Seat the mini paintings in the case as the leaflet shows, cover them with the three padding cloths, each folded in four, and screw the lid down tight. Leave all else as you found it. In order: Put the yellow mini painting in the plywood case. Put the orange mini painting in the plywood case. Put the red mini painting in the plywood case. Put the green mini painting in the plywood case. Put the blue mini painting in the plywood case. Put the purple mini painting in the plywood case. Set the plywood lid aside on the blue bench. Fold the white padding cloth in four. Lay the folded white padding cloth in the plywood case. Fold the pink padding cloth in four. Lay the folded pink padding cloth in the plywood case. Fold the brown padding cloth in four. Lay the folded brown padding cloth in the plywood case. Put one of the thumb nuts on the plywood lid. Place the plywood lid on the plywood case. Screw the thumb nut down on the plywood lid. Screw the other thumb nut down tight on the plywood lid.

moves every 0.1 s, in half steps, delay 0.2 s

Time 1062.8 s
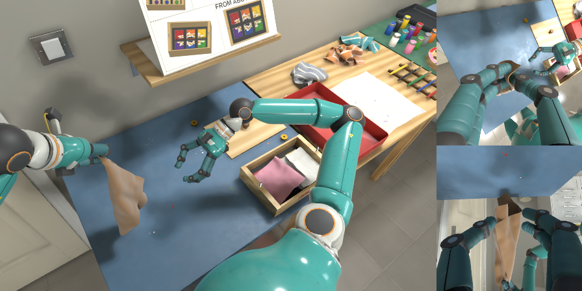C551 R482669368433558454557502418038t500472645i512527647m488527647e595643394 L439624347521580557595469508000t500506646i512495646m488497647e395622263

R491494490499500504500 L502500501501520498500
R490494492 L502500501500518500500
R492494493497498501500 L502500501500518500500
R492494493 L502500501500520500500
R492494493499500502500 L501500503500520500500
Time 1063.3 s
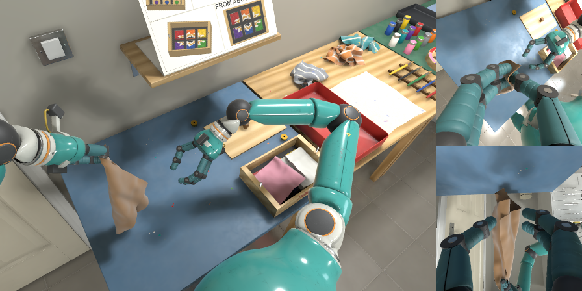C551 R480668366431556454557502418038t500472645i512527647m488527647e593643395 L440624348531579552595469490000t500506646i512495646m488497647e395624265

R492494493 L502500501500520500500
R492496493499500502500 L502500501500518500500
R492496493499500502500 L502500501500518500500
R494496494499500502500 L501500503499520502500
R494494494499500502500 L503500503500520500500
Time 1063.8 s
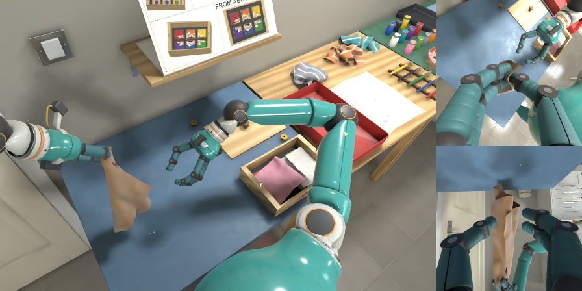C551 R477666364431555453558502418038t500472645i512527647m488527647e591643396 L440624348541579545591469473000t500506646i512495646m488497647e395626268

R496494494499500502500 L504500501500518500500
R496496494e496492499 L502500501500518500500e502498507
R495498496 L502500501500516500500
R493496495499500502500 L500500500500514500500
R495498496 L500502500500512500500
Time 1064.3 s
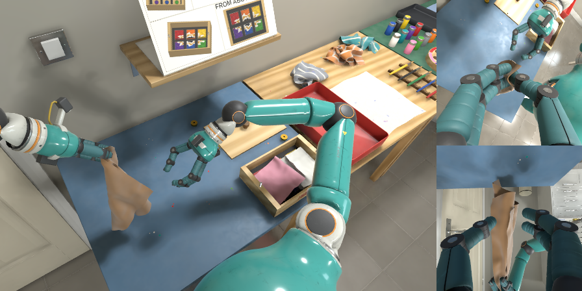C551 R476665362430554453558503418038t500472645i512527647m488527647e590643396 L441624348548579537585469457000t500506646i512495646m488497647e395626272

R497498497 L502500501500508500500
R499498497 L502500501500504500500
hold
hold
hold
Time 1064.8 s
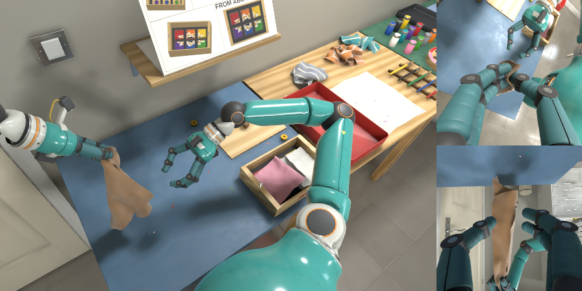C551 R475664361430553452557503418038t500472645i512527647m488527647e589642396 L442624348551579534581469450000t500506646i512495646m488497647e395626274

hold
hold
hold
hold
hold
hold
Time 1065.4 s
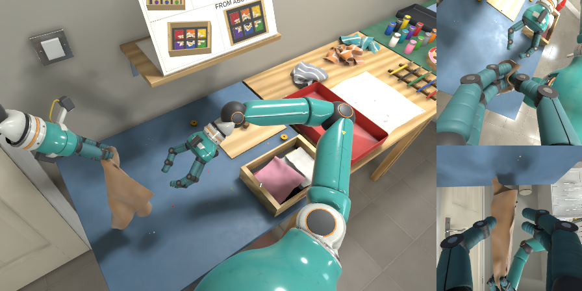C551 R475664361430553452557503418038t500472645i512527647m488527647e589642396 L442624348551579534581469450000t500506646i512495647m488497647e395626274

hold
hold
hold
hold
hold
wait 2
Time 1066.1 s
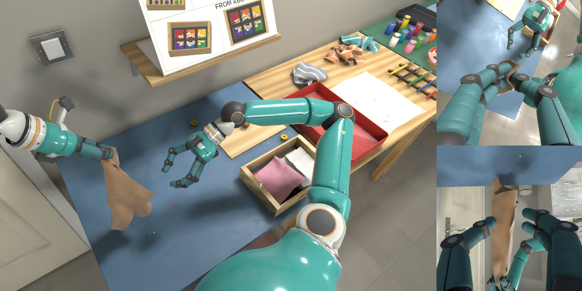C551 R475664361430553452557503418038t500472645i512527647m488527647e589642396 L442624348551579534581469450000t500506646i512495647m488497647e395626274

hold
hold
hold
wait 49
R491502488497498501500
R483504477497496503500
